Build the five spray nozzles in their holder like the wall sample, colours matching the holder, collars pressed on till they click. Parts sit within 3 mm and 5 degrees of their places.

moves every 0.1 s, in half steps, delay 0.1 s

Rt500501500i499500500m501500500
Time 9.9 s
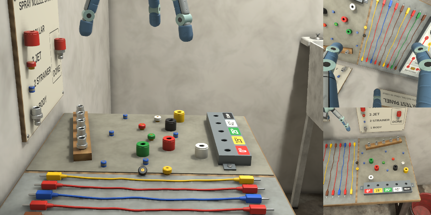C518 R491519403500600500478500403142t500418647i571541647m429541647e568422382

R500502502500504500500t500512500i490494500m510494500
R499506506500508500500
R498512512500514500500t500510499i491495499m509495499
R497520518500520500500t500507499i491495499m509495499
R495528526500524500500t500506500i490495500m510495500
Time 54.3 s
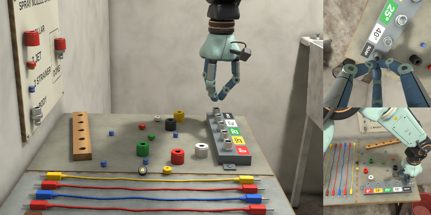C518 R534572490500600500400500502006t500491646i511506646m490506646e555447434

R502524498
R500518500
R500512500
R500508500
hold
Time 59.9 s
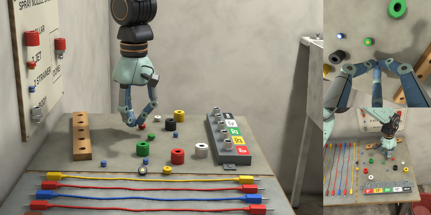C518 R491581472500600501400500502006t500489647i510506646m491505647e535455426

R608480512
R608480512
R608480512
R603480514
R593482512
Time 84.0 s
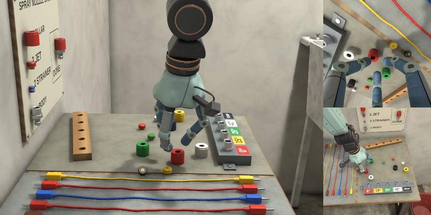C518 R502578433493597521400494497028t500478646i519511646m481511646e538439400

R455506471507538507500
R464506477507538507500
R471506480507538507500
R478504486505532505500
R485502491503526505500
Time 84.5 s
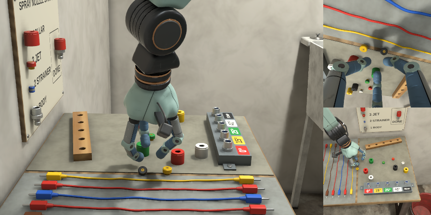C518 R493580426496596529405487528028t500478646i519511646m481511646e532442395

R491500496503516505500
R496500497502506502500
hold
hold
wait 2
R500506500
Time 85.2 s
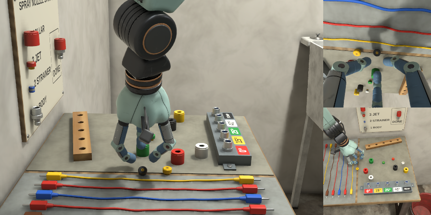C518 R490580425497595531410484540028t500478646i519511646m481511646e530443394

R500512498
R500522498502498500500
R500528498504498501500
R500524500
R500516500502500500500
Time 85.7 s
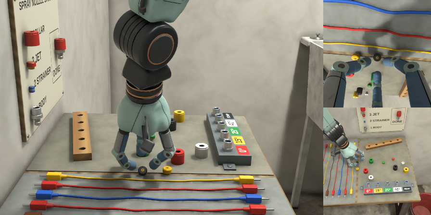C518 R491585425497594533409484539028t500478646i519511646m481511646e526447394

R500508500
hold
hold
Rt500503501i498498500
hold
Ri498498500
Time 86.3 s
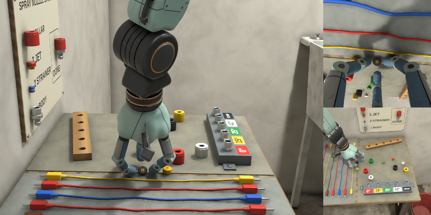C518 R491587425497594533409483539027t500479647i518511646m481511646e525448394

Rt500504500i497499500
Rt500503500i497499501
Ri497499500
Ri498498500
Rt500500499
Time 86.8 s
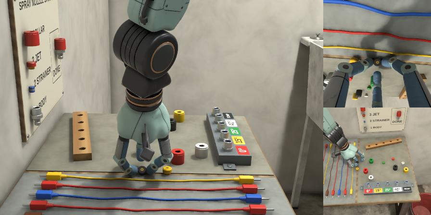C518 R491587425497594533409483539022t500483647i515510647m481511646e526448394

Rt500501498i498497500
hold
Ri499497500
Rt500502499i498496499
hold
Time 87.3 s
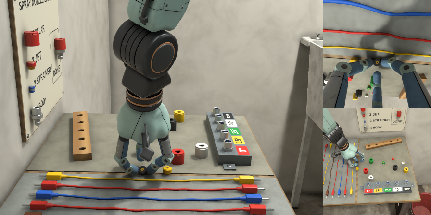C518 R491587425497594533409483539022t500482646i515509648m481511646e526448394

R502488502496500499500
R505474507490500498500
R519464530484500499500
R534460555480500498500
R548470576476500497500
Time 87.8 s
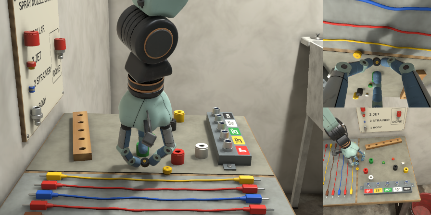C518 R492582427497596527409486540022t500482646i515508648m481511646e530444397

R553486585476500497500
R554492588478500498500
R556492590476500497500
R558492591476500497500
R556492590478500498500
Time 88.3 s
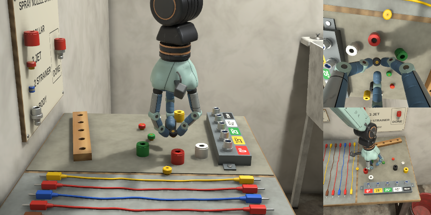C518 R507577450499600505409497542022t500482646i515508648m481511646e541442413

R554492590478500498500
R556492590478502498500
R556494590480502498500
R556494590480500498500
R553494585478500498500
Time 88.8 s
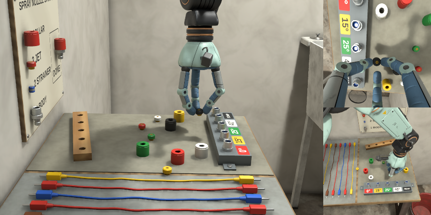C518 R524574477501598482410509543022t500482646i515508648m481511646e550452436

R548494578478500496500
R534496555484500497500
R522498535488500498500
R510498514494500499500
R503500505
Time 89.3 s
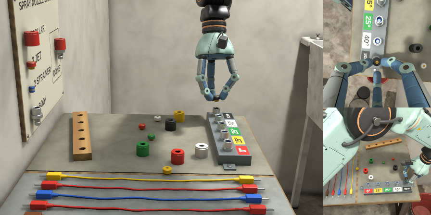C518 R534573492503594467410517541022t500482646i515508648m481511646e554462447

hold
hold
hold
R500506498504500509500
R500510498509500518500
R502510498510500520500
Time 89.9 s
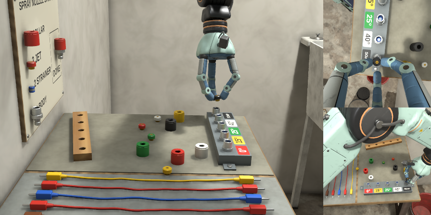C518 R534574493500594467410515541022t500482646i515508648m481512646e555462447

R502512498511500518500
R500514498506500511500
R500514500
R500514500
R500510500
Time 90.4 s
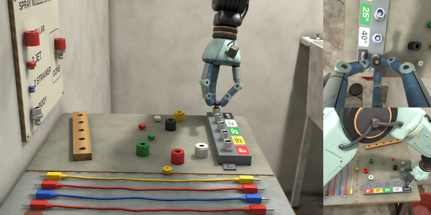C518 R534578492488596473409500541022t500482646i515508648m481511646e558460447

R500506500
hold
hold
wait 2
Rt500501500i498499499
Rt500501500i499500500
